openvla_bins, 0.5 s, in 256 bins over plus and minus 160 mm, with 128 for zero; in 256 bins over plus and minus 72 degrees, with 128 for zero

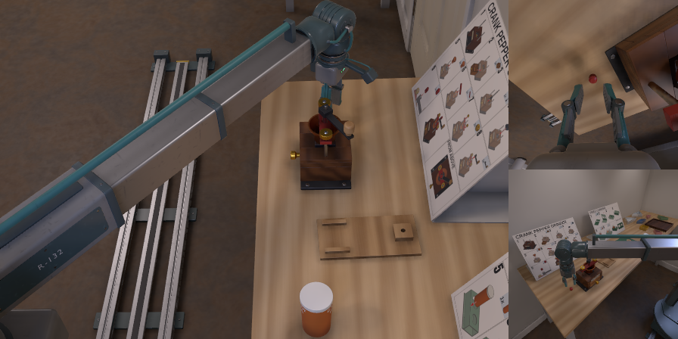R 179 -151 1540, 7 68 73, -52 64 -56, 34. Camera 1096, -7 -68 -73

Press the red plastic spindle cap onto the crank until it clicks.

129 131 131 128 128 128 92
